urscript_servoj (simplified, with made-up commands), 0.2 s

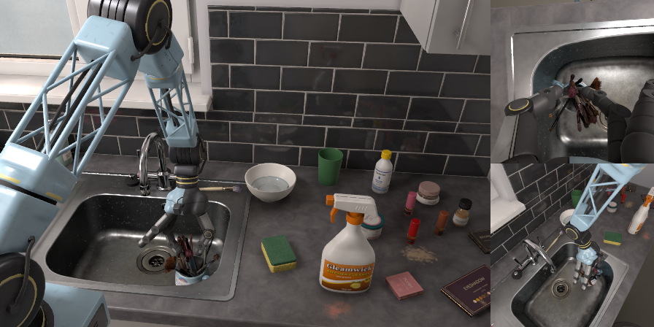R joints 15 51 7 107 -18 46 -84, 577 -116 1042, -38 -7 -92, -2 100 -7, 34, tips 0 -30 176, 30 125 157, 0 27 178, -30 125 157. Torso joints 786. Camera -289 -470 1930, 81 18 -55, 21 -98 -1
servoj([0.2542, 0.8936, 0.1269, 1.8623, -0.3179, 0.7981, -1.4617])
rq_move(198)
set_thumb([0.000, -0.030, 0.176])
set_index([0.030, 0.125, 0.157])
set_middle([0.000, 0.027, 0.178])
set_ring([-0.030, 0.125, 0.157])
set_torso([0.786])

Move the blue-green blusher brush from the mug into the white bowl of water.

servoj([0.2530, 0.9366, 0.1205, 1.8431, -0.3265, 0.7657, -1.4574])
set_index([0.030, 0.125, 0.156])
set_ring([-0.030, 0.125, 0.156])
